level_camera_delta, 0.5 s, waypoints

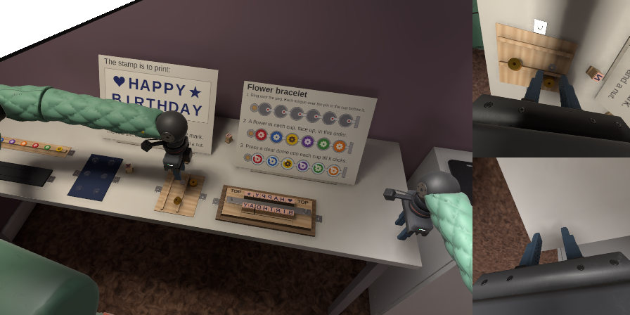R 501 849 434, 0 100 0, 17 0 99, 36. L -159 856 632, 0 100 0, 17 0 99, 30. Camera 1724, 2 78 63, 100 -3 0

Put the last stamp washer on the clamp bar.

R499499500 L500553503
